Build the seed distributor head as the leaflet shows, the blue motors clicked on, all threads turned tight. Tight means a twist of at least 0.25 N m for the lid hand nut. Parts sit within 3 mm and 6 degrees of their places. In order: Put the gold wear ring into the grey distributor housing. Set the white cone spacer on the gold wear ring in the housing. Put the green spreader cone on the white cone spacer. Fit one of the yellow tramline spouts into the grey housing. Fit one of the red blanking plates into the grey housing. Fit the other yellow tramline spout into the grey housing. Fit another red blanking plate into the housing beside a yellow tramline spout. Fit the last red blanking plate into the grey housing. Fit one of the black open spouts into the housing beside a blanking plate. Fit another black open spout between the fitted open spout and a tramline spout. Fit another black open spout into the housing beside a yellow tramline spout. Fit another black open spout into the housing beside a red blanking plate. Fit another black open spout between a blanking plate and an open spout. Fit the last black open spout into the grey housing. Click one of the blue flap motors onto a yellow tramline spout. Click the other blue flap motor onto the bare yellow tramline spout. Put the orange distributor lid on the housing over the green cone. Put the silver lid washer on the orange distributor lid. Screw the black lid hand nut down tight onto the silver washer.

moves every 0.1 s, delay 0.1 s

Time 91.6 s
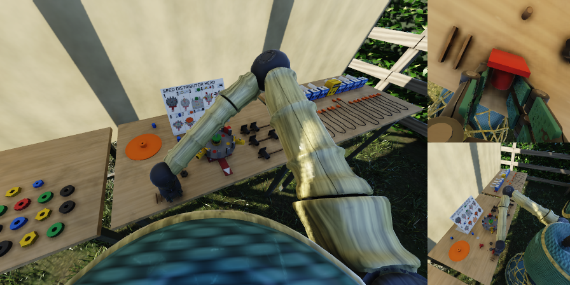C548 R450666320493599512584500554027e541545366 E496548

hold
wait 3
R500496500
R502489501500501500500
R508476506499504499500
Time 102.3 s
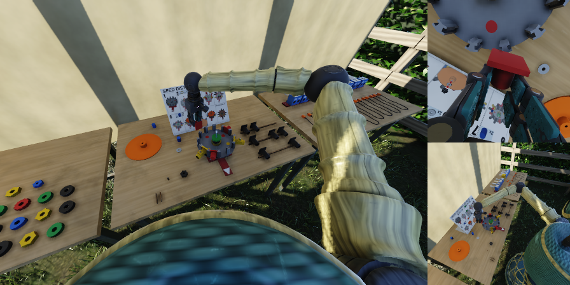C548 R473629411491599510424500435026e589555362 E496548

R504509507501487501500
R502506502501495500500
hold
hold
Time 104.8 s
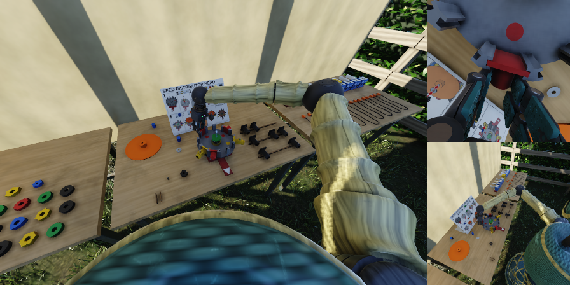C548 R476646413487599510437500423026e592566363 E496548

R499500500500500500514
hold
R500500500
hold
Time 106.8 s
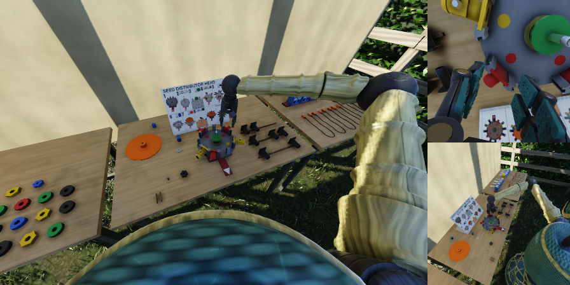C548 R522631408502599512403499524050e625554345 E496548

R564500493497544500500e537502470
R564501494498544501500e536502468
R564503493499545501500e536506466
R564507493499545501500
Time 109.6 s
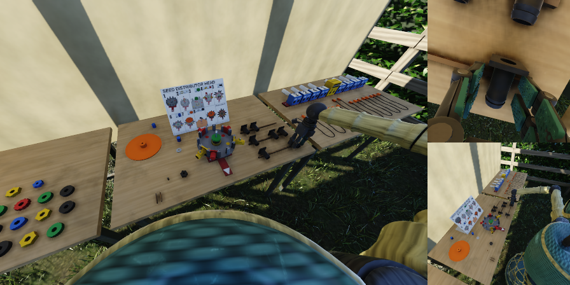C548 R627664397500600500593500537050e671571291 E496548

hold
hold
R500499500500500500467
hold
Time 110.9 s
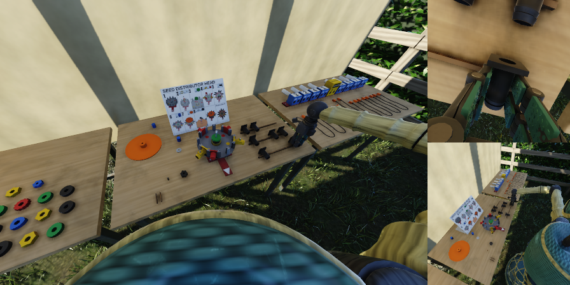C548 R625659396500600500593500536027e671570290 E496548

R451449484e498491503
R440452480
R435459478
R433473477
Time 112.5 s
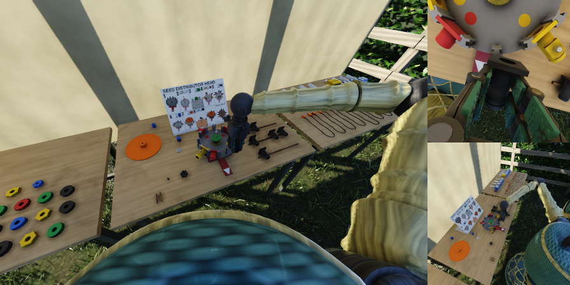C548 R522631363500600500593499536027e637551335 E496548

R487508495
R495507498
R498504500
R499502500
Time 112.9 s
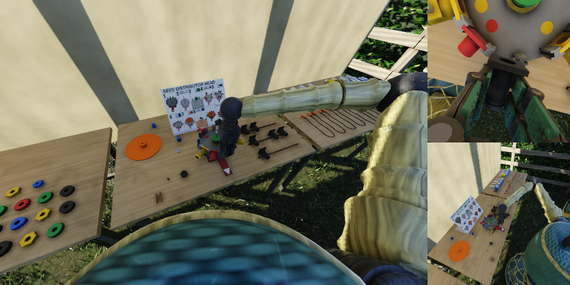C548 R515634360500600500593500536027e630552340 E496548

hold
hold
R501500500
hold
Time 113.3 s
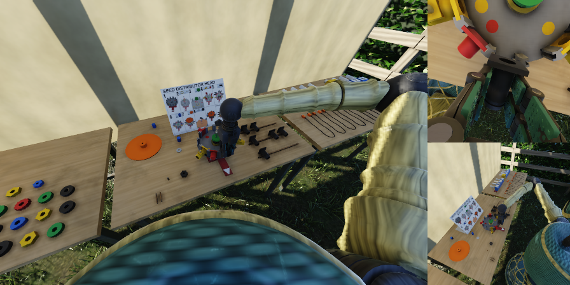C548 R514634360500600500593500536027e630552341 E496548

R500501500
R499502500
R499504500500501500500
R500506500
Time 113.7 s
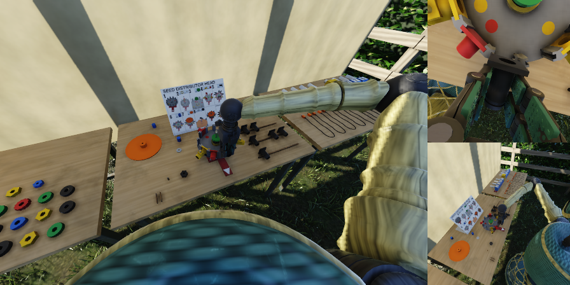C548 R515635360499600500593500536027e630552341 E496548

R500508500
R500509500
R500512500
R500514500
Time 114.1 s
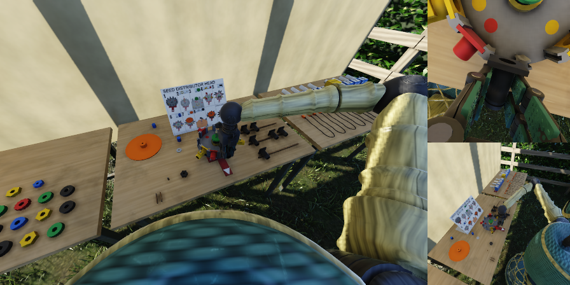C548 R515639360499600500594501535027e630554341 E496548

R500514500
R500514500
R500512500e499509502
R500508500
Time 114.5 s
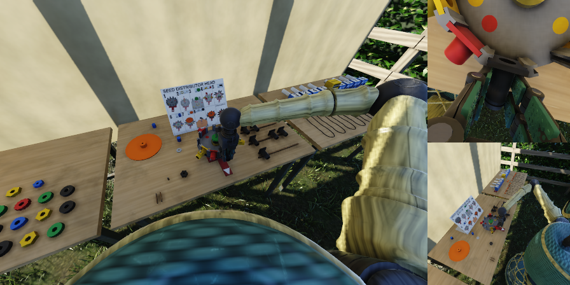C548 R515645360499600500594500535027e629556342 E496548

R500505500
R500503500
hold
hold
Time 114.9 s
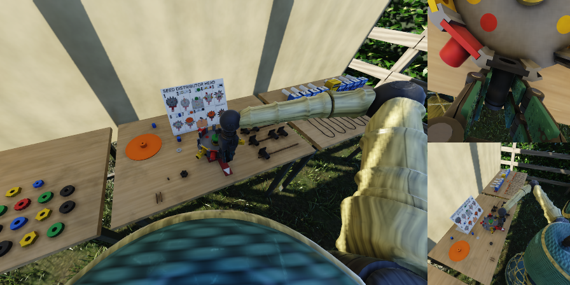C548 R515647360500600500594500535027e629558343 E496548

R500500500500500500513
hold
hold
hold
R499499499
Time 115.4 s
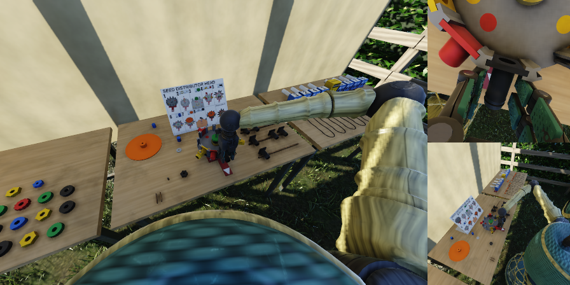C548 R515647360500600500594500535040e629558343 E496548

R499495500
R500488500
R502475501
R507466502500500500510
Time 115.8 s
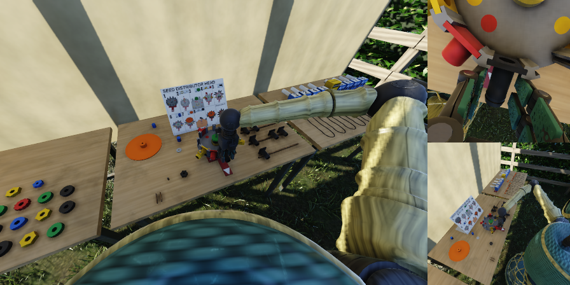C548 R515645360499600500594500535040e630557342 E496548

R519470505e518491483
R532481509
R547493513
R557501516
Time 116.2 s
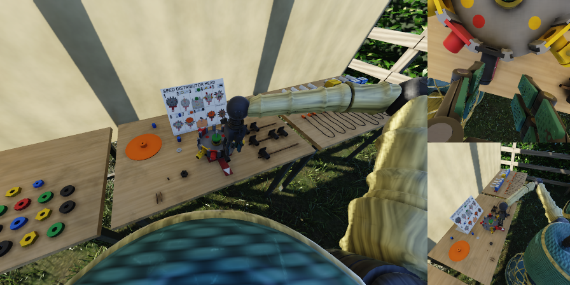C548 R523633363499600500594501535050e638553335 E496548

R562511517e541516459
R563520518e537520460
R563529518e532521462
R560534517e526519466
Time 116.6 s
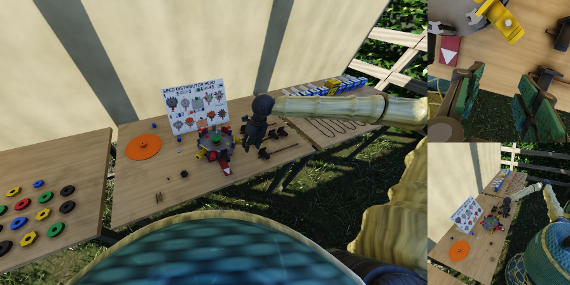C548 R549637370499600500594501535050e655558317 E496548

R551532513e520516472
R539526510e512512481
R523516507e507507489
R511509503
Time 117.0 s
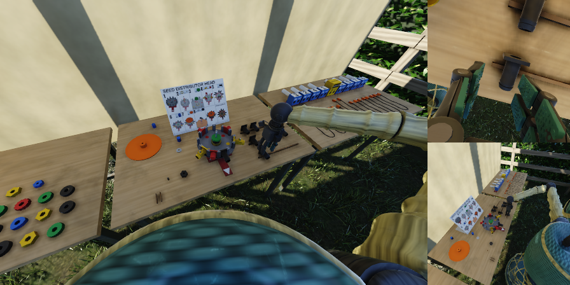C548 R572650376499600500594501535050e664565304 E496548

hold
R500500500
hold
hold
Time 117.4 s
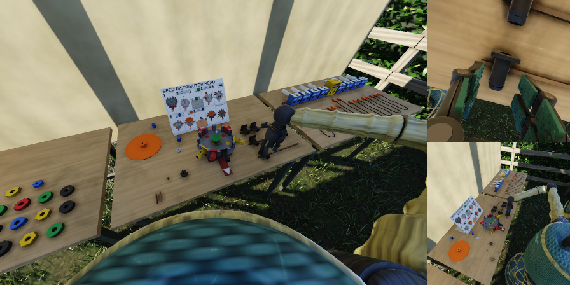C548 R575653376499600500594501535050e665566303 E496548

R498502501500499499500
R498506501
R498512501
R499518500
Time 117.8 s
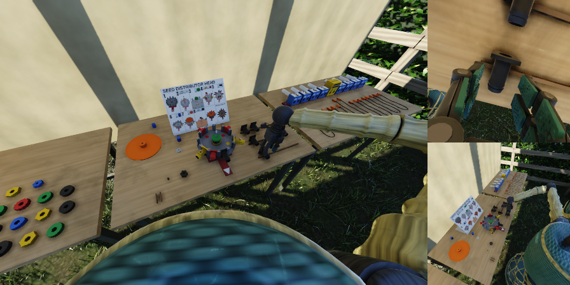C548 R575655377500600500593500536050e665566304 E496548

R500520500
R500520500
R499514500
R499507499
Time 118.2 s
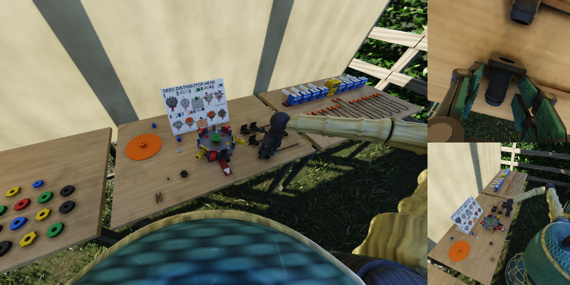C548 R575663377500600500593500536050e664568306 E496548

R499503499
R500501499
hold
R500499500500500500467
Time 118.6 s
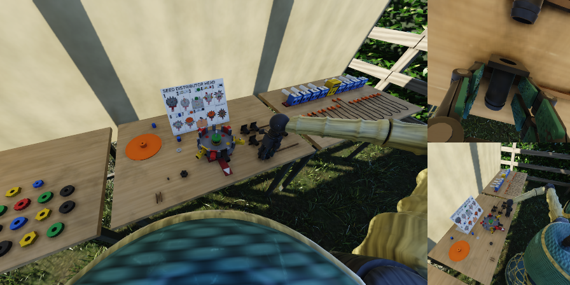C548 R575664377500600500593500536050e663569306 E496548

hold
hold
hold
hold
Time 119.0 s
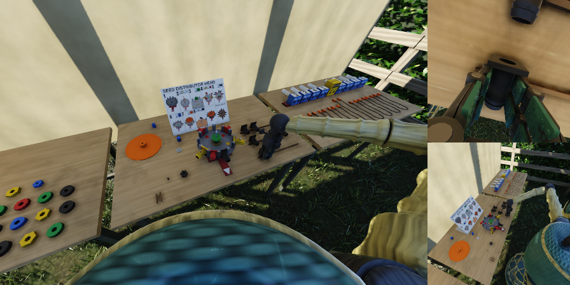C548 R575664377500600500593500536027e664569306 E496548

hold
R499496499
R498489499500499500500
R491475499500497500500
R481462498500494500500e496490505
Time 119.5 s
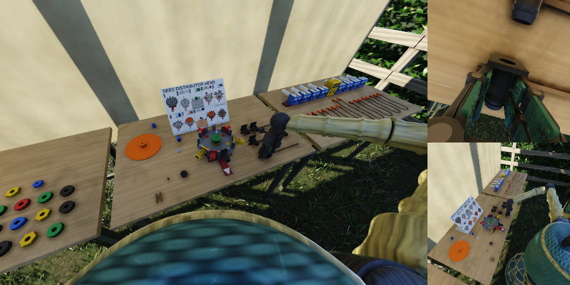C548 R574661377500600500593500537027e664568305 E496548

R466452495500489500500e491485513
R452449493500485500500e482479524
R442453492499482500500e472476535
R437460491499480500500e468478538
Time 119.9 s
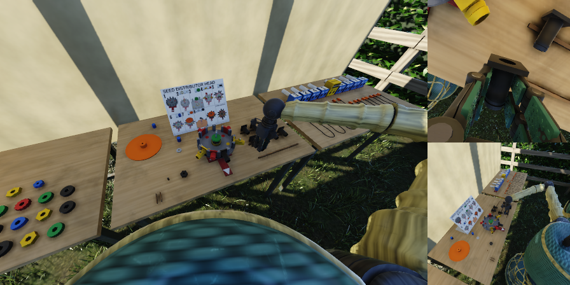C548 R557641375500600501585500553027e659561311 E496548

R440474491500481500500e466483538
R447488492500483500500
R461499494499487500500
R475505497499492501500
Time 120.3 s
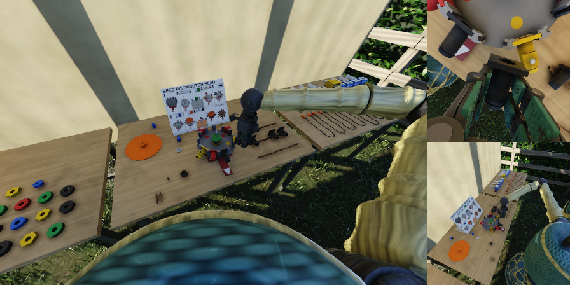C548 R533631371501600500567499574027e645554328 E496548

R487507499500496501500
R496506499
R499504500
R500501500
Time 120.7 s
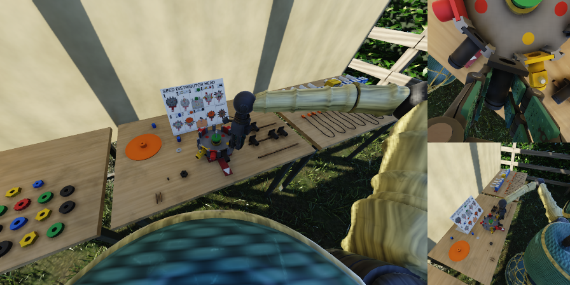C548 R528634371500600500563500578027e640553333 E496548

hold
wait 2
R500500500
R500501500
R500502499
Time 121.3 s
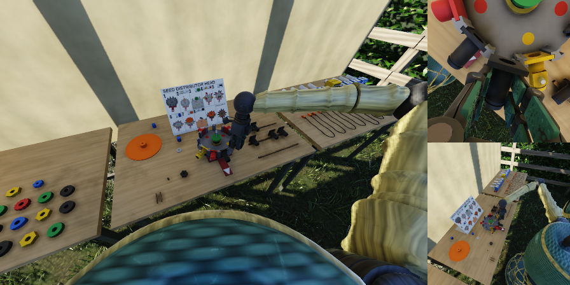C548 R529634371500600500563500577027e640554333 E496548

R499504499
R499505499
R499506500
R500508500
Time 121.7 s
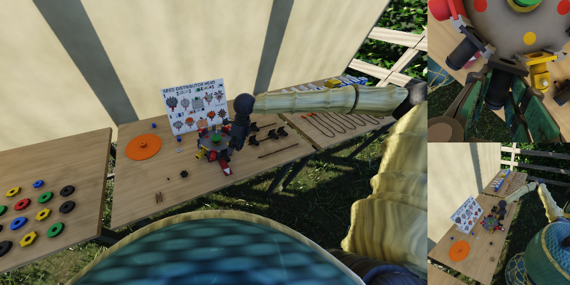C548 R529636371500600500563500577027e640554333 E496548

R500510500
R500513500
R499514500
R499515499e498510503
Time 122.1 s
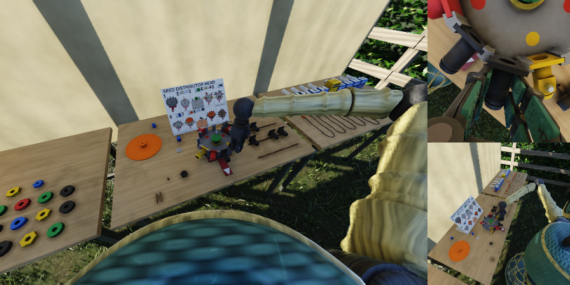C548 R529641371500600500563500578027e639556334 E496548

R500513499
R500510500
R500506500
R499504500
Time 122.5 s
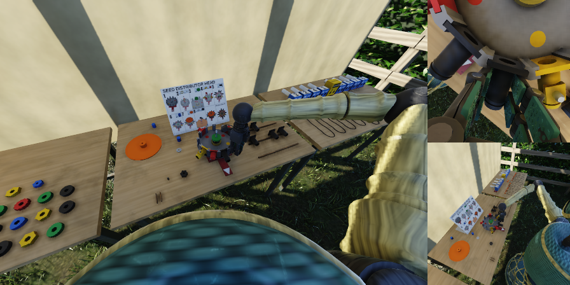C548 R528646371500600500563500578027e639559335 E496548

hold
R500500499
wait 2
R500500500500500500513
hold
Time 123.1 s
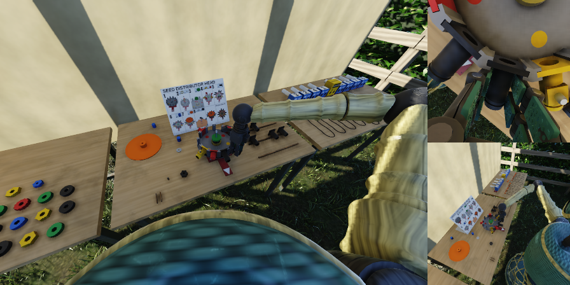C548 R529647371500600500563500577027e639559335 E496548

hold
hold
R499499500
R499495500
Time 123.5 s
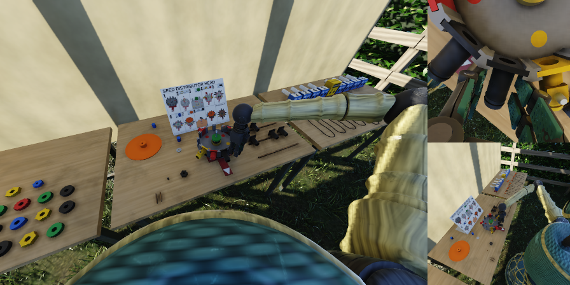C548 R529647371500600500563500577040e639559335 E496548

R500488500
R501474501
R504462503500502500510
R511461510500505500500e508486489
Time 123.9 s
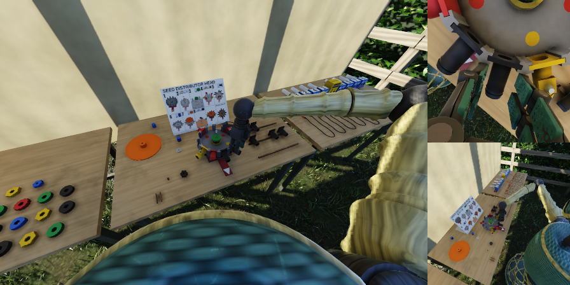C548 R529639371500600500563500577040e640557334 E496548

R519467517500508500500e510490487
R528482525499512499500e514496486
R534498530499514499500e514504487
R537513533500515500500
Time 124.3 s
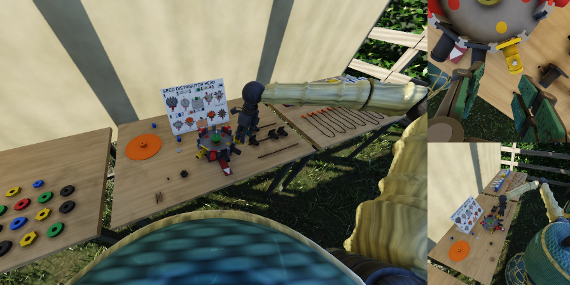C548 R539627380500600500574500567050e644552328 E496548

R538524534501516500500
R538535533500516499500
R536542531500515499500
R530541527501513500500
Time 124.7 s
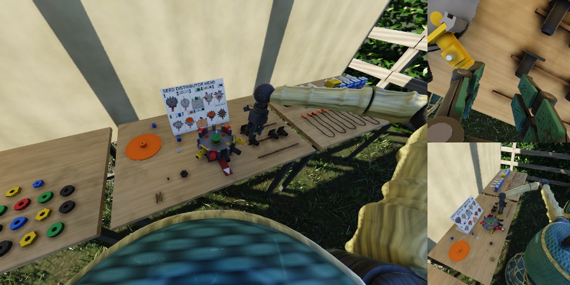C548 R556639394500600499588501548050e649557324 E496548

R523534520501510500500e502516500
R514521512501506499500e502513500
R505511506501503499500e501505500
R501504502e500500500
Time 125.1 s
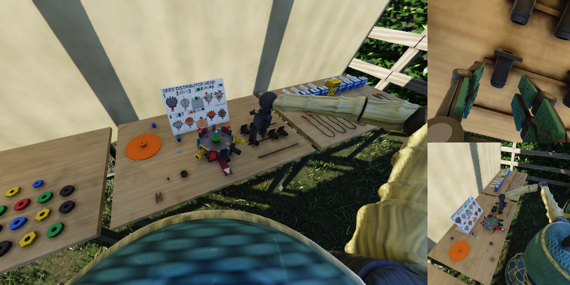C548 R565652401500600499593500536050e650564323 E496548

hold
hold
hold
R498502500
